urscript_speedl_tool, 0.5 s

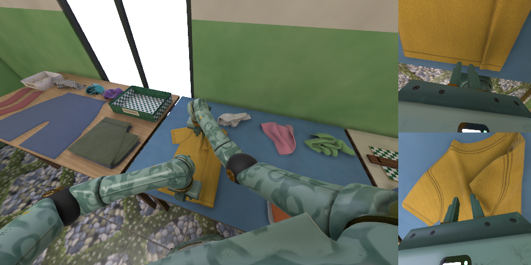R 7 553 468, 5 99 15, 95 0 -33, 26. L -44 556 159, 6 100 -2, 95 -6 -32, 15. Base. Head -14 49. Camera 1378, 0 75 66, 100 0 0

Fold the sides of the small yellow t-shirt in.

speedl(in_tool([-0.011, -0.022, -0.064, 0.09, -0.02, 0.02]), a=5) # right
rq_move(185) # right
speedl(in_tool([0.009, -0.014, -0.057, 0.11, -0.01, 0.00]), a=5) # left
rq_move(194) # left
set_base([0.000, 0.000, 0.000])
set_head([0.00, 0.00])
